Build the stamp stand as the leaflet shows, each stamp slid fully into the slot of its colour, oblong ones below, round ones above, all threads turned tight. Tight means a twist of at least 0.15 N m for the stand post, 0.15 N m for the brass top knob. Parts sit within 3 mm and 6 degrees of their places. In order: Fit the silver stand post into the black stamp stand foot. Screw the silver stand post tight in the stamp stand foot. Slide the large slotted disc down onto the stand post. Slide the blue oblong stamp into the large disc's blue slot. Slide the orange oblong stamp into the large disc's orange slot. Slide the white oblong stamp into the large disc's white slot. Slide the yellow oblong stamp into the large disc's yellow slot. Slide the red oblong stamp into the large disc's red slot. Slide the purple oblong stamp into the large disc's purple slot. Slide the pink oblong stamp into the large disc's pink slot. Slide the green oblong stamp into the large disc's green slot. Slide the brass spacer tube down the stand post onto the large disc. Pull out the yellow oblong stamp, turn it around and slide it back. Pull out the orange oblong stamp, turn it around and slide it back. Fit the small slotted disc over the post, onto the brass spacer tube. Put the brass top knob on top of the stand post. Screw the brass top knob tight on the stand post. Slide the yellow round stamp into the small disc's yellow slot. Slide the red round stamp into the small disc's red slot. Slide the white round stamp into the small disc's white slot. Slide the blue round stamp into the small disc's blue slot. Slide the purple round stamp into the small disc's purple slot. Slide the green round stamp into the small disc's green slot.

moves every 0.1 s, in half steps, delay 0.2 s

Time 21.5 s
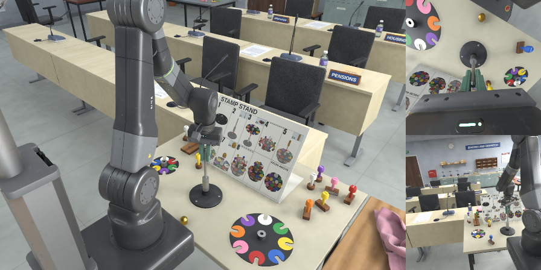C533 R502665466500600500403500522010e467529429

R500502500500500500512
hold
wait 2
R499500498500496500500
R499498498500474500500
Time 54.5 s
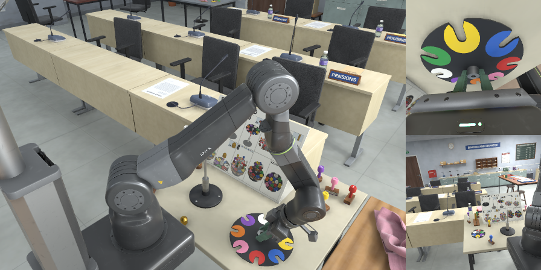C533 R547704418450584522460500408028e539568414

R496378501500510500500
R493370504500514500500
R484372514501518502500
R473376528502518501500
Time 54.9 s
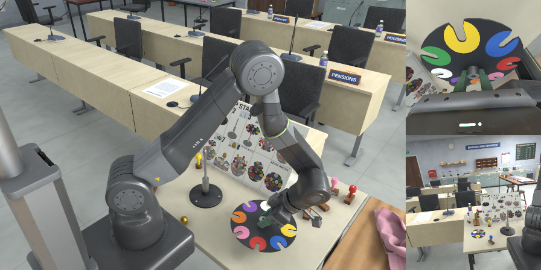C533 R547683418452584525454500411028e524551411

R458388544500516500500
R442400558500516500500
R429422574501516502500
R420442584501516502500
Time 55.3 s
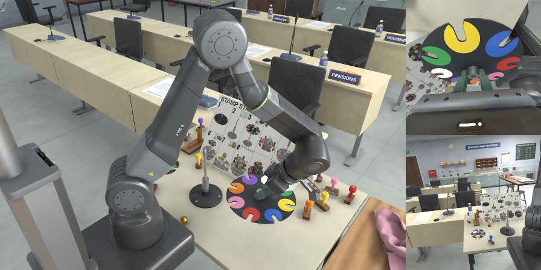C533 R540658425456584531443500418028e502537410

R414460590502516501500
R410472591500518500500
R409480593500518500500
R411486593502516501500
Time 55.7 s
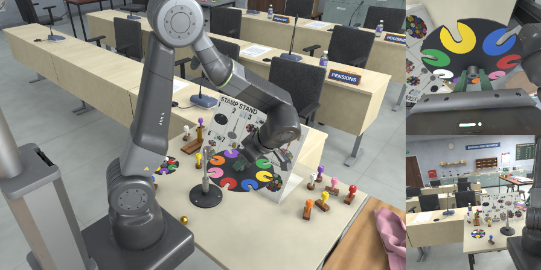C533 R524647443460584536434500425027e481529412

R418496585502512501500
R429506574502508501500
R453516549
R474522526
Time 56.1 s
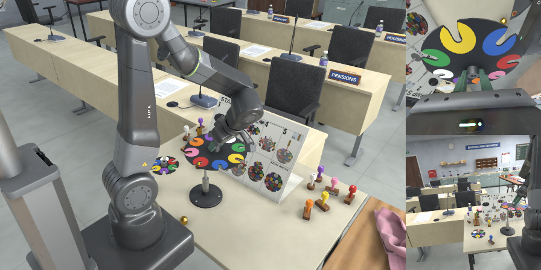C533 R506645461464584540426500433027e469527412

R491516510
R497506503
hold
hold
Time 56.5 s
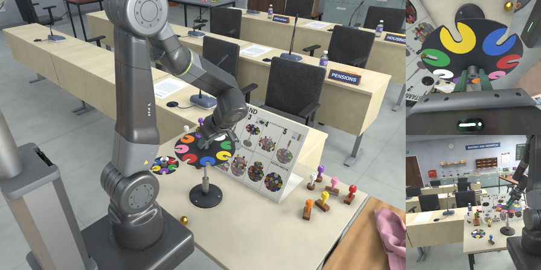C533 R501649467464584541425500433027e470527414

hold
hold
R501498498
R502500499
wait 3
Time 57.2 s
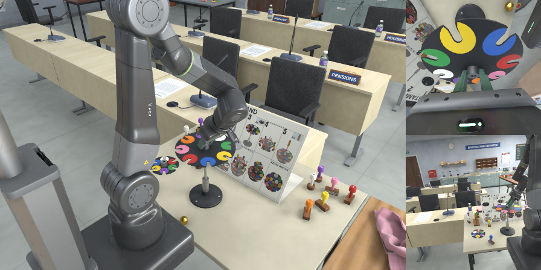C533 R501649467464584541426500433027e470527414

hold
R498500499
R496504499
R496508499
R498508499
R500508500
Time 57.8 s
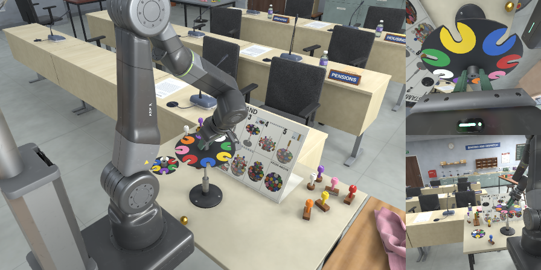C533 R501650467464584541426500433027e471527415

R500508500
R501508498
R499508498
R498506499
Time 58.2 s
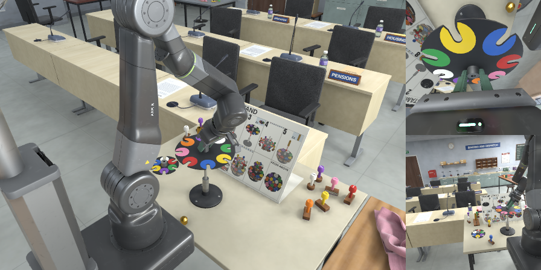C533 R501652467464584541426500433027e473528417

R498506499
hold
hold
hold
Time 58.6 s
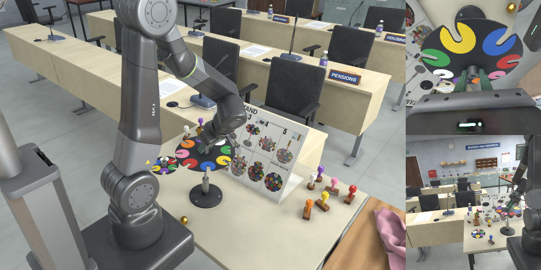C533 R501654467464584541426500433027e474528418

R498516499500502500500
R498536499500504500500
R500558500500506500500
R500570500500506500500
R500576500500506500500
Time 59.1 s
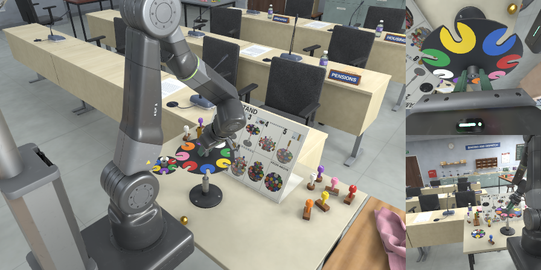C533 R501659467465584541424500435027e479530422

R498574499500506500500
R499568498500506500500
R499558498500504500500
R498542499
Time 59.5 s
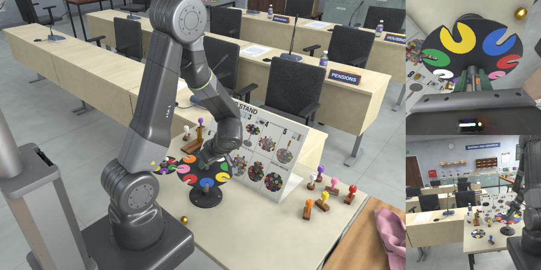C533 R501675467466584543421500438027e494538433

R498526499500502500519
hold
hold
hold
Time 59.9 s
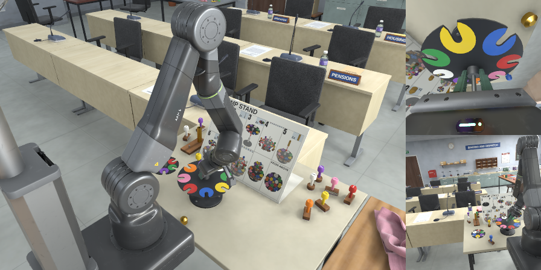C533 R501684467467584543420500440027e500542437

hold
R498500499
hold
hold
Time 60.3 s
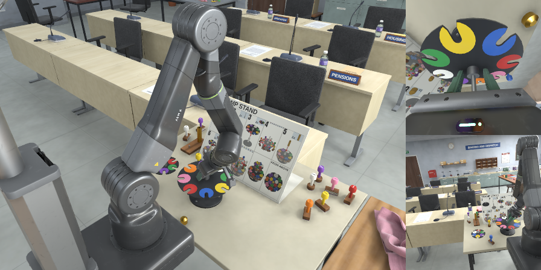C533 R501684467467584543420500440046e500543437

R507490490
R514478479
R522458467
R523446461500500500503
R512444466500498500500
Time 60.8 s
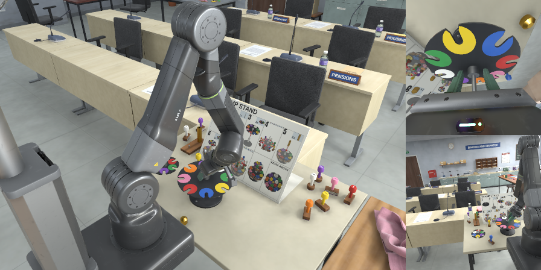C533 R503681464467584544420500440046e498540432

R494452469499496498500
R475474456493488494500
R459496439488480490500
R443514444485474487500
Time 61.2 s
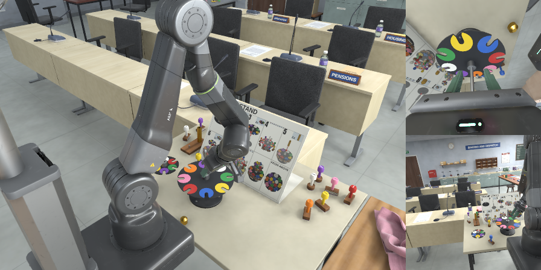C533 R504670457467585542422501438049e488533422

R429522463483470485500
R419526494485466481500
R416526518485466481500
R418524533487466480500
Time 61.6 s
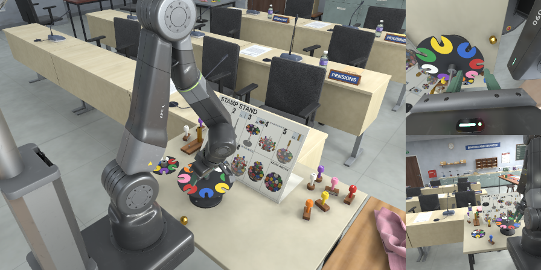C533 R492673447469591526435500424049e479531424

R422520540489468480500
R425520543489468480500
R428520548491468479500
R427520552492466477500
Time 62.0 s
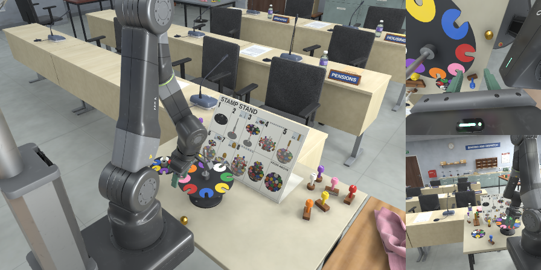C533 R473679456480598509459500409049e465531435

R425520554494466477500
R422524555497470481500
R427526552498478485500
R447526539498486491500
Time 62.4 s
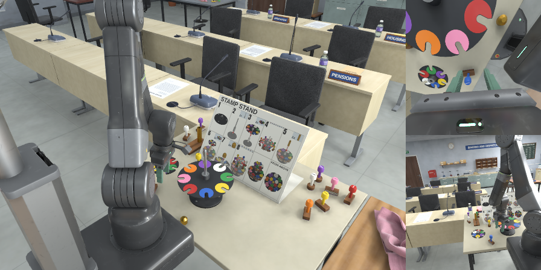C533 R459683465494600501480500402049e446535446

R473522522
R492514508
hold
hold
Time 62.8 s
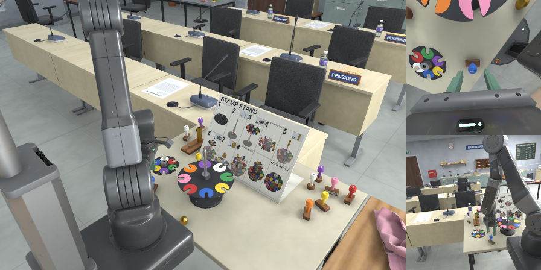C533 R449688473500600500488500401049e438540453

hold
hold
hold
R502498499
hold
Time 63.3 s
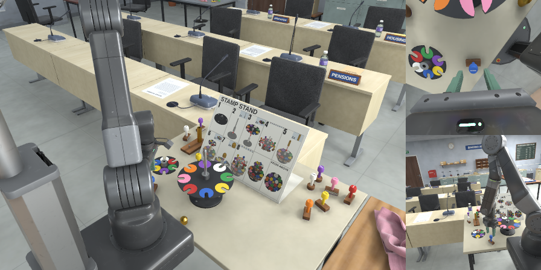C533 R449688473500600500488500401049e438540453

hold
R502500499
hold
R502502499
R501512498
R501526498
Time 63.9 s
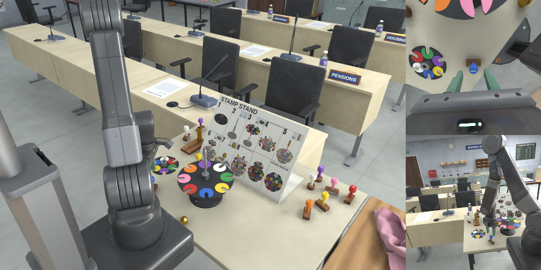C533 R449688473500600500488500401049e438540453

R501532498
R501530498500500500460
R501518498500500500460
R502506499500500500460
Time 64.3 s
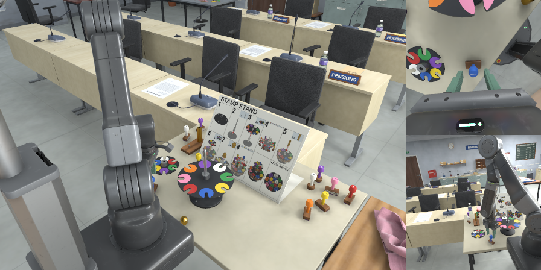C533 R449694473500600500488500401049e436545461

hold
R501498498502500501460
R501498498502500501476
R501496498
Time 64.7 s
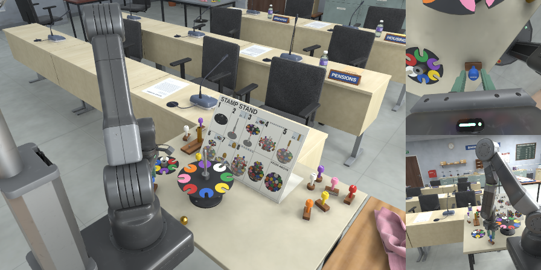C533 R450695473500600500488500401024e436546462

R502482499
R503464497500496500500
R512436487500482500500
R523414477500464500500
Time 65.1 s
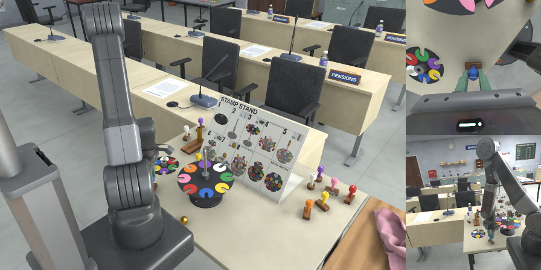C533 R450693473500600500488500401023e437543457

R545408459500442500500
R565416439499426498500
R582436423501416498500
R590454415500414500500
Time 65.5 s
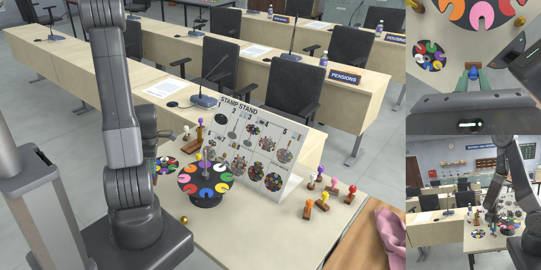C533 R456676466499600500521501402023e448529430

R593472414498416499500
R590482415499420498500
R589488421499424498500
R588492425499426498500
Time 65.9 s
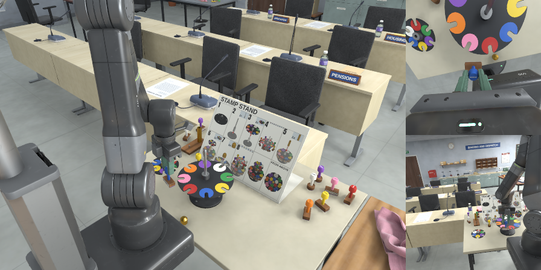C533 R475667449499600501574502432023e455525410

R586502431499428498500
R587518441499430496500
R579536464499438498500
R560556494499454498500
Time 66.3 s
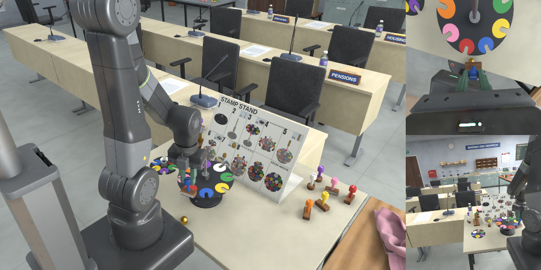C533 R493666434499600501598502480023e460525410

R535564514499470498500
R515554519499484498500
R504534514
R500514506
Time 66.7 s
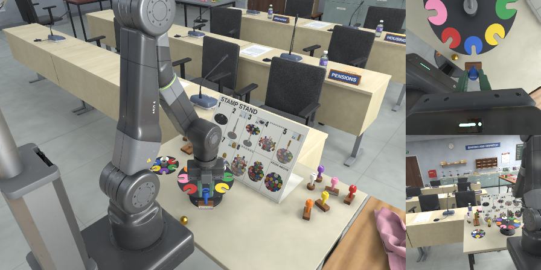C533 R503677433500600500599500510023e477531427

hold
hold
hold
hold
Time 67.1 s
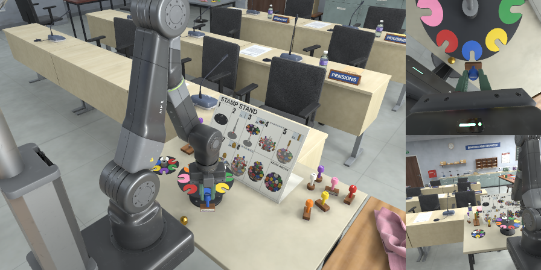C533 R504680434500600500599500511023e479532430

R498500499
R498500501
hold
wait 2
R499504510
